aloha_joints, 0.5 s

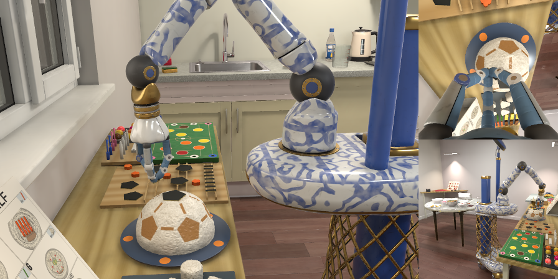R joints 15 33 36 112 -25 46 -108, 463 104 143, -5 0 -100, -80 60 4, 0, tips 0 -6 147, 7 4 148, -8 4 147. Torso joints 577. Base. Camera 352 1041 536, -2 -95 -31, -100 3 -2
[0.264, 0.575, 0.633, 1.948, -0.436, 0.807, -1.886, 0.00, 0.000, -0.006, 0.147, 0.007, 0.004, 0.148, -0.008, 0.004, 0.147, 0.577, 0.000, 0.000, 0.000]

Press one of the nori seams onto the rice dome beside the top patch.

[0.208, 0.632, 0.630, 1.940, -0.525, 0.746, -1.935, 0.00, 0.000, -0.003, 0.146, 0.002, 0.001, 0.145, -0.004, 0.002, 0.145, 0.577, 0.000, 0.000, 0.000]
